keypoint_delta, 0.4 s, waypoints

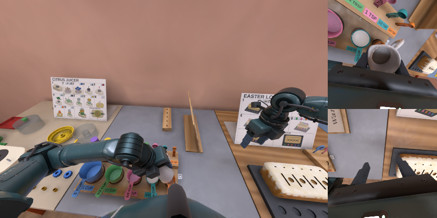R 363 383 268, 0 100 -1, 98 0 21, 71. L -6 437 190, 38 91 16, 89 -41 22, 55. Base. Head 5 38. Camera 568, 0 61 79, 100 0 0

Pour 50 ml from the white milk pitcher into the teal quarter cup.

R500500500 L507442555476515501487497514 B500500500
